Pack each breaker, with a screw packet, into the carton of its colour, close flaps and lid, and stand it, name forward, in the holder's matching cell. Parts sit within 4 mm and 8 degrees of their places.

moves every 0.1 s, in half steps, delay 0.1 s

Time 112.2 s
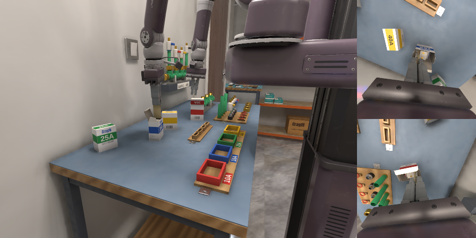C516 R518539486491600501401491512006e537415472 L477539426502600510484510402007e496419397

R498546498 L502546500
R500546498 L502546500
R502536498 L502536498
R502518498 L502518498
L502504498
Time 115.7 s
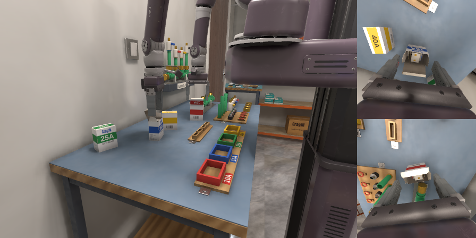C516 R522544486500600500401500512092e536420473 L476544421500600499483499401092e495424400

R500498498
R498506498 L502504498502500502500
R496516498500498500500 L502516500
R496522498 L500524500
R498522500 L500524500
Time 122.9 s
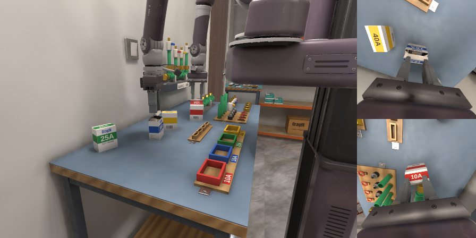C516 R522543486500600501401499510032e535418473 L476544421501600500483501401032e495424400

R500510498
hold
hold
hold
hold
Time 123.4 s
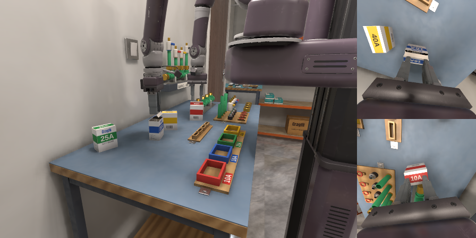C516 R522544486500600501401500510032e534419473 L476544422501600501483501401032e495424399

R502496496 L502498498
hold
hold
hold
R502506506 L510508495
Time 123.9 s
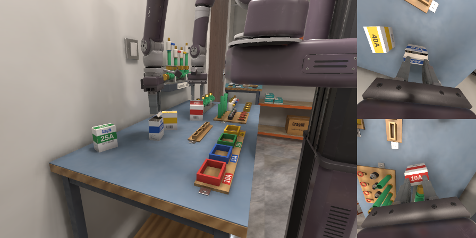C516 R522544485500600501401500510032e535419473 L476544422501600501483501401032e495424400

R503516512 L516518495
R503522512 L516522497
R501522510 L512520497
R502518504 L508518496
R500508500 L502510496
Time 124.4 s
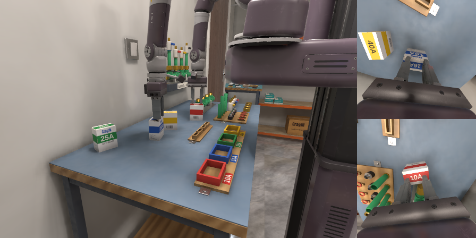C516 R522550489500600501401500510032e533424477 L479550421501600500484501401032e495427402

R501486490 L494488498
R501468482 L486472497
R501474486 L475474489500506500500
L463486478500514500500
L438492464500526500500
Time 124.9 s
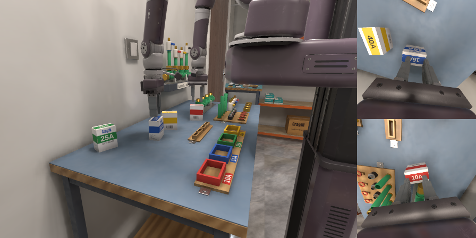C516 R522546486500600501401500510032e534421474 L475546420501600500480501402032e494425400

L415492449500536500500
L400490440500544502500
R500498496 L394488436500546502500
L398488436500544502500
L406490441500542502500
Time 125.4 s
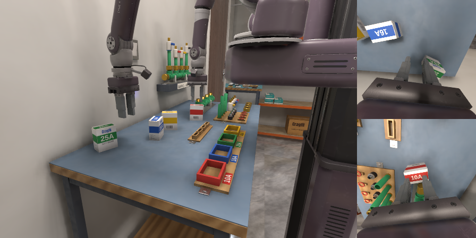C516 R522546486500600501401500510032e534421474 L450544406501600501446501416032e482427387

L429492456500532502500
L454494471498520502500
L477496485498510502500
hold
hold
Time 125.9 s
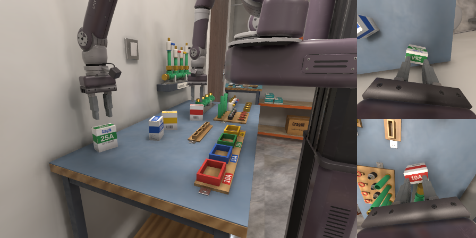C516 R522546486500600501401500510032e534421474 L435542397501600500430501429032e475430379

L502498500500500500500
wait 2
L502498498
hold
R502498500
R500500502
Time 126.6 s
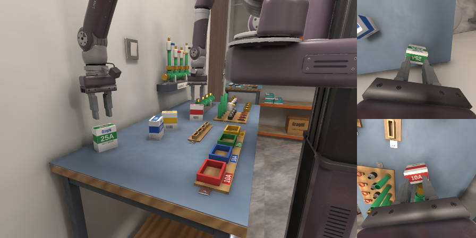C516 R522546486500600501401500510032e534421474 L435542397501600500430501429032e475430379

hold
hold
hold
R502498498500500500540 L502498498500500500540
R502498498500500500540 L502498498500500500540
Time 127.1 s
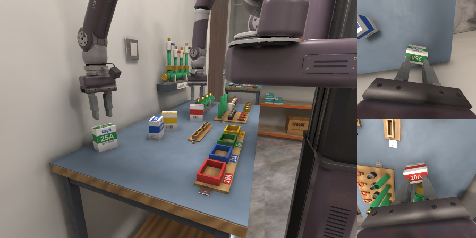C516 R522546487500600501401500510032e534421474 L435542397501600500430501429035e475430379

R502498498500500500540 L502498498500500500534
R502498498500500500514
hold
hold
R502504498 L502508500
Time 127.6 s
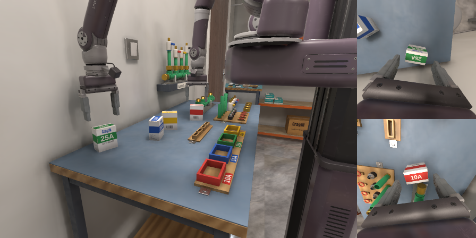C516 R522546487500600501401500510084e534421474 L435542397501600500430501429084e475430379

R502514496 L500522502
R502528494 L498538502500502502500
R500538494 L498550502
R500536496 L502550500
R502526498 L502536500
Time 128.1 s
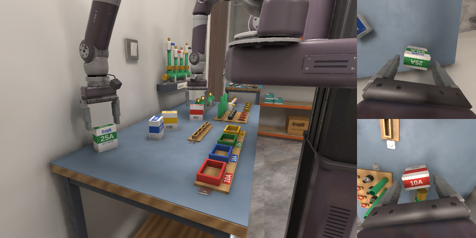C516 R521554486500600501401500510084e531428476 L435553398500600500429500430084e472439381

R504516498 L502518498
L502506498
hold
hold
hold
hold
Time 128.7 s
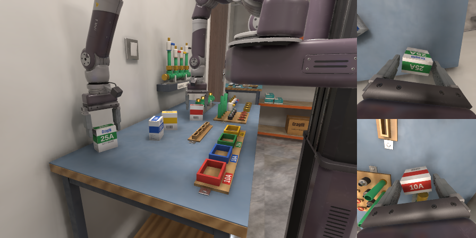C516 R521556486500600501401500510084e530430477 L435556398500600500429500430084e471441381

hold
L502498500
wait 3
R502498498498500500480 L500498498500500500480
hold
hold
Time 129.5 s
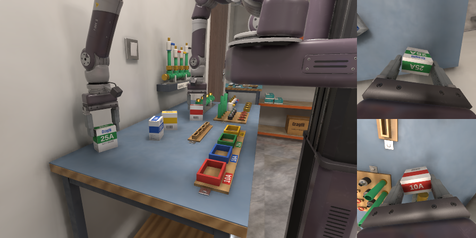C516 R522556486500600500401500510066e530430477 L435556398500600500429500430066e471441381

R502498500500500502497 L502498500
hold
R500500498500500500500
R500496498 L502494498
R502488498 L502488498
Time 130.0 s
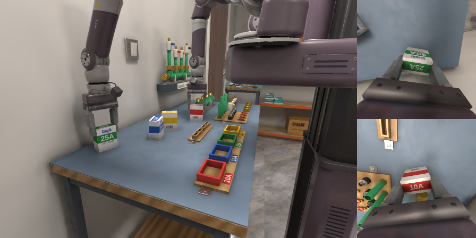C516 R521556486500600500401500510065e530430478 L435556398500600500429500430065e471441381

R502476498 L502476498
R502464500 L502462498
R500458492500492500500 L502460492
R495462476500480500500 L501468478
R487458457500460500500 L501468456
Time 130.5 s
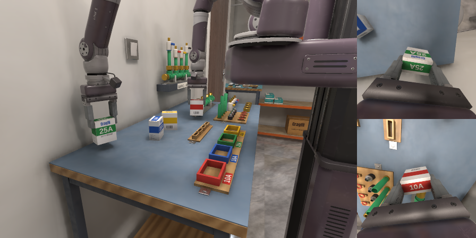C516 R521547484500600500400500503065e532422473 L435548396500600500429500430065e473434379

R478442433500436500500 L500456430
R473430413500418500500 L501444412
R470426404498410500500 L502436400
R472436399498404498500 L502434396
R470454398498400500500 L502434396
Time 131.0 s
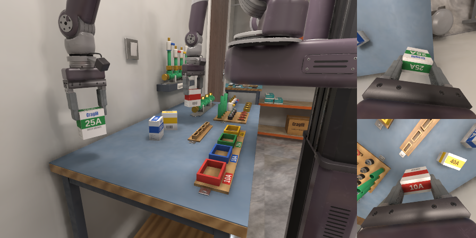C516 R514532464500600501419500442065e533410457 L434535376500600501429500430065e475423367

R468474398498400500500 L500438402
R466488396498398498500 L500440408
R466496394496396498500 L499450424
R465498392496396500500 L501466446
R466498394496396500500 L502480470
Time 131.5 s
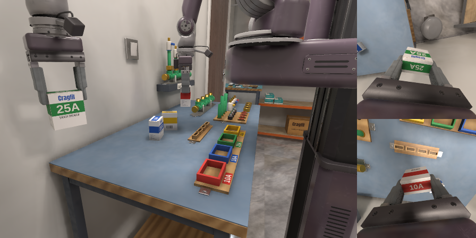C516 R503527433500600501511501401065e531406433 L434520351500600501429500430065e481411350

R468498394496396500500 L503488490
R468502394496396500500
R466508394496396500500 L502498502
R466514394496396500500
R468522394496396500500
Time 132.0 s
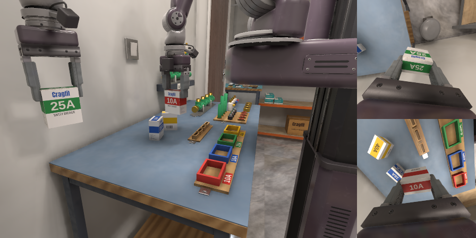C516 R494528407501600501584500445065e528410419 L434519349500600500429500430065e482410349

R467528392496396500500
R467530392496396502500
R465532392496396502500
R466532394496396500500
R468532396496398500500
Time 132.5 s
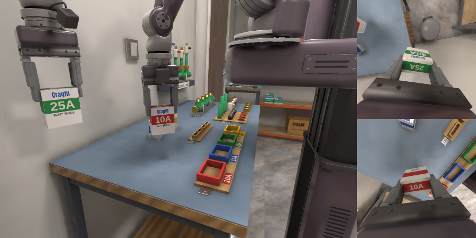C516 R483537375501600500588499547065e521427399 L434519349500600500429500430065e482410349

R470530400496402502500
R475524417496420502500
R483518443496444502500
R492510466496466502500
hold
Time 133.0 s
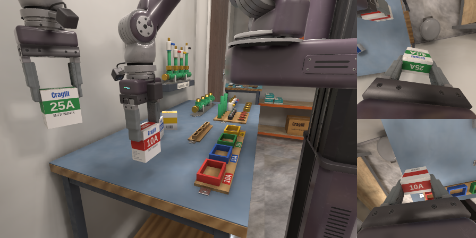C516 R477543357501600500544500590065e519440389 L434519349500600500429500430065e482410349

hold
hold
R500500502500500500500
hold
R502498500
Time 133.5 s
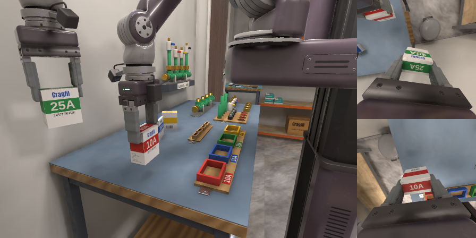C516 R476543356501600499541500591065e519441389 L434519349500600500429500430065e482410349

hold
L504496502
R504496502 L504496504
L504496504
hold
hold
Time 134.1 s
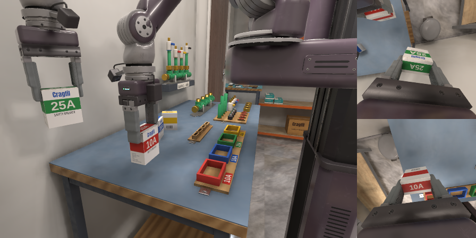C516 R476543356501600499541500591065e519441389 L434518350500600500429500430065e482410349

B499500500
B492497500
R504498502 B480492500
L510494501500500502500 B466487499
B455483499
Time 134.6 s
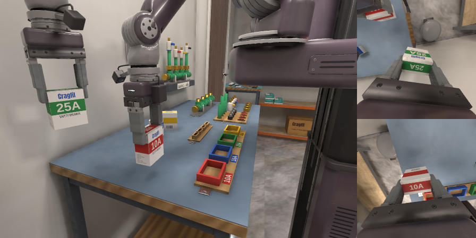C516 R481544356501600499541500591065e523441388 L439519349501600500429501430065e486410349

B448480499
B447479499
B450481499
B458484499
B470488499
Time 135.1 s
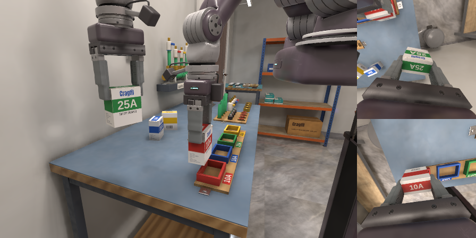C516 R512542354500600499541501591065e552441387 L470518348499600500429500430065e515410348

B484493500
hold
hold
hold
hold
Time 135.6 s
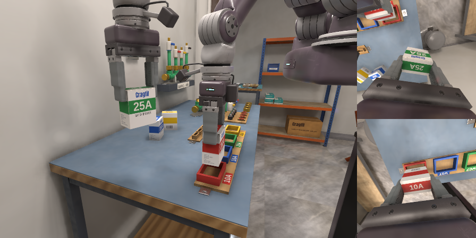C516 R518543354501600499541500591065e561442387 L475519348500600500429500430065e523410348

hold
hold
hold
hold
hold
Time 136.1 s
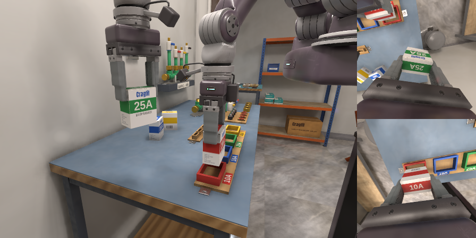C516 R518543354501600499541500591065e561441387 L476518348500600500429500430065e523410348

hold
R502508500
R500518498
R500518498
R500510500
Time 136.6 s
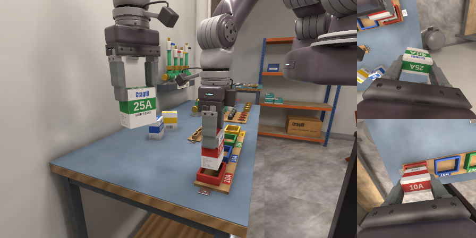C516 R517546354501600499541500591065e560444386 L476518348500600500429500430065e524410348

R502504502
hold
hold
hold
R504502500502500502500
R504506500
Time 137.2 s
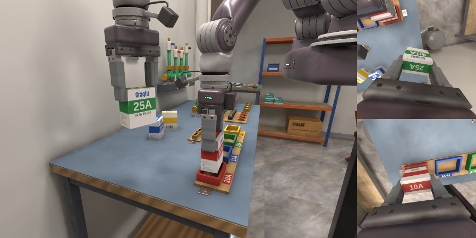C516 R517547354501600499541500591065e560445386 L476518348500600500429500430065e523410348

R504510502
R504514502
R504518502
R504520500
R504516500
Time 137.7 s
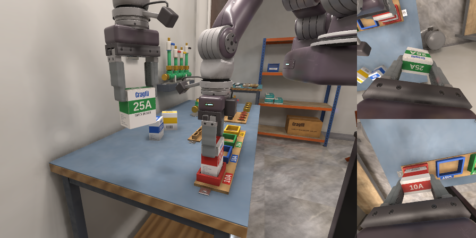C516 R518552354500600500541500591065e560449385 L476519348500600500429500430065e523410348

R504510502
hold
hold
R502498500
hold
R502498500500498500519
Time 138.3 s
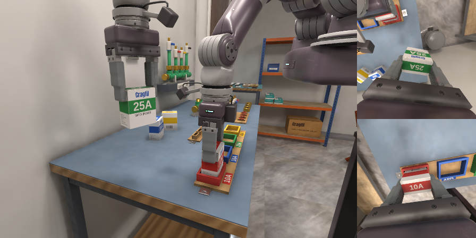C516 R518554354500600500541500591065e559450385 L476518348500600500429500430065e523410348

hold
R504498502500500500500
hold
R502496502
R502486502
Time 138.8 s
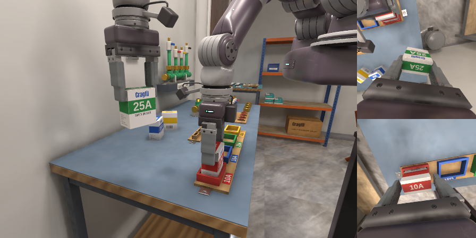C516 R518554354500600500541500591084e560450385 L476519348500600500429500430065e523410348

R502472502
R502458502
R502452504
R499466516500506500500
R492488537500512500500
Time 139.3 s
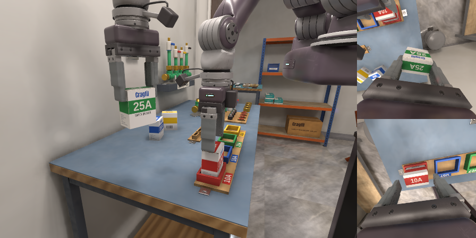C516 R517545354500600500541500591084e561444386 L476518348500600500429500430065e523410348

R480496565500522500500
R471496590500532500500 L504498504
R466496606500536500500 L517502513500498500500
R465496614502538500500 L532508526500496500500
R465494618502540500500 L555516547500492500500
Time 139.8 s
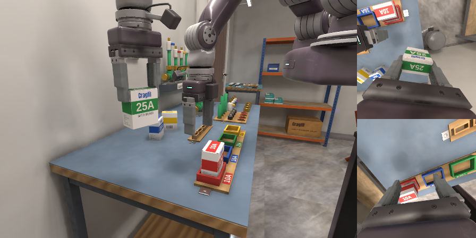C516 R509544379500600500566500575084e555438401 L479520351500600500430500429065e524409349

R465494618502540500500 L576524564500488500500
R465496616502540502500 L589528575500486500500
R463496616502540502500 L595530578500484500500
R463494616502540500500 L597532578500484500500
R461494619502540500500 L597532580500486498500
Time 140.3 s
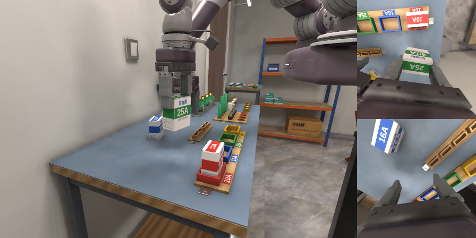C516 R500543411501600500589500545084e549437419 L501528370499600499440499420065e529407363

R461496619502540502500 L595532580502486498500
R463496616500540502500 L595532580502484500500
R465496610500538502500 L595532580500484500500
R468496600502534502500 L597532580500486498500
R476496576502526500500 L593532577502486498500
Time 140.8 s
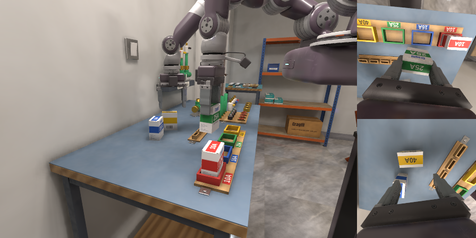C516 R491542439500600499599500513084e545441434 L524537390500600499451499413065e535410379

R485498547502516500500 L582530567502486500500
R493498522502508502500 L561522550500490500500
L538510534500494500500
L517500519
hold
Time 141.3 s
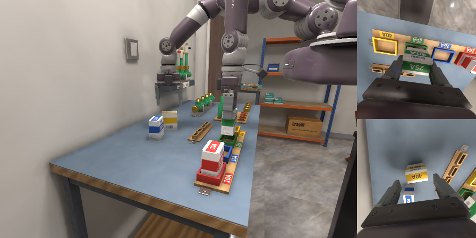C516 R488542449500600500600500503084e544445441 L541544404500600500459500409065e546417398

L498496504
hold
hold
hold
hold
L500498498
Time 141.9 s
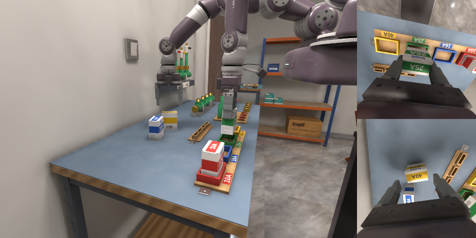C516 R488542449500600500600500503084e544445441 L541543405500600500459500409065e547417397

hold
hold
hold
L502508500
L502518498
L502518498
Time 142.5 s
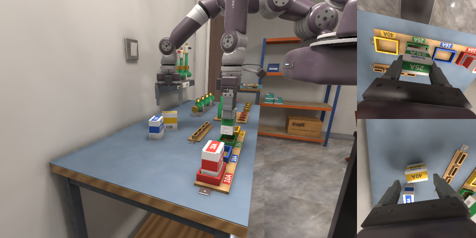C516 R488542449500600500600500503084e544445441 L541545404500600500459500409065e546419398

L502512498
hold
L502500500
hold
hold
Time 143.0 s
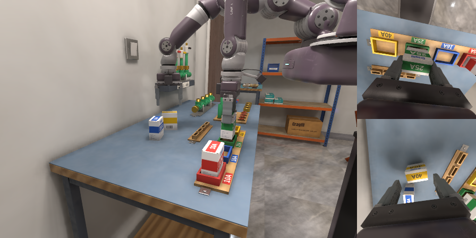C516 R488542449500600500600500503084e544445441 L541548404500600500459500409065e545421398

R502512500 L502500500500498500500
R502530500 L502506500
R502544500 L502512500
R500552500500498500500 L500514500
R502544500 L502518498
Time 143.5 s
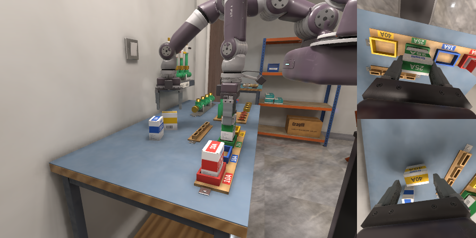C516 R488550449500600500600500503084e543453441 L541550404500600500460500409065e545423400

R502528500 L504522496
R502510500 L502516498502500500500
L502508498
R502498498 L502502498
hold
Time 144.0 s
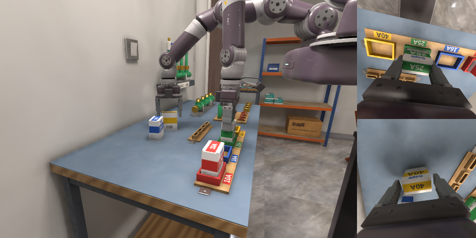C516 R488555449500600500600500504084e542456441 L541554404501600500460500408065e543427401

hold
L502498500
R504498500500500500480 L502500500500500500519
hold
hold
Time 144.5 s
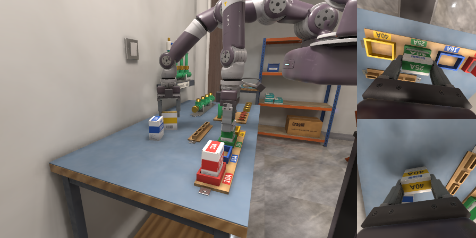C516 R488556449500600500600500504066e542456441 L541554404501600500460500408084e543427401

R502498500500500500497
hold
hold
R502496498 L502496500
R502490498 L502486500
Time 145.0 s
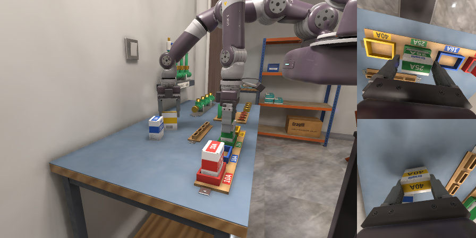C516 R488556449500600500600500504065e542456441 L541554404501600500460500408084e543427401

R502482500 L502472498
R502470500 L502458498
R504460500500502500500 L498452498
R520468503500514500500 L482468503500498500500
R543482507502530500500 L461488510500496500500
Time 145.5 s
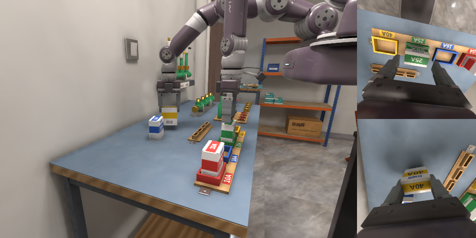C516 R488549449500600500600500502065e543451441 L540545404500600500460500408084e546419397

R571486516502552500500 L427496520500492500500
R598482522500572500500 L398496528500488500500
R618478523500584500500 L382494531500486500500
R625478521500592498500 L374492532500486500500
R622482505500596498500 L370492534500486502500
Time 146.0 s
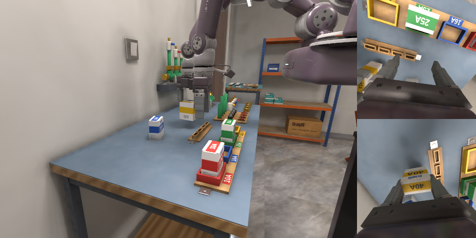C516 R516544454499600500578501437065e554429445 L512543412501600500470500405084e533423392

R615488481500598498500 L370494534500484502500
R605494452500600498500 L374494532500486502500
R596496426500602496500 L383494527500488502500
R587498417500598496500 L413494519500490504500
R579498417502590498500 L443496513500492504500
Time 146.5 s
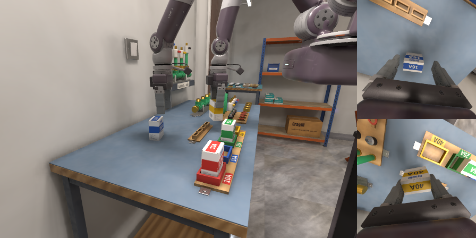C516 R542543440500600500495500400065e563419437 L480542420501600500482500402084e521437390

R562498436500570498500 L472498508
R542498459500546500500
R521500481500522500500
hold
R502500498 L502498500
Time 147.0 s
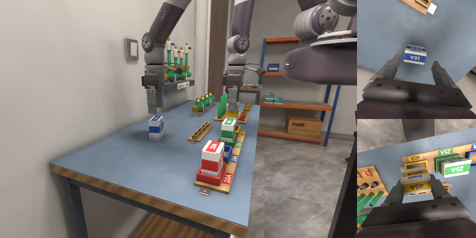C516 R552543430500600501459501409065e566417430 L477542421500600500484500401084e520439390

hold
hold
hold
hold
R502500498
hold
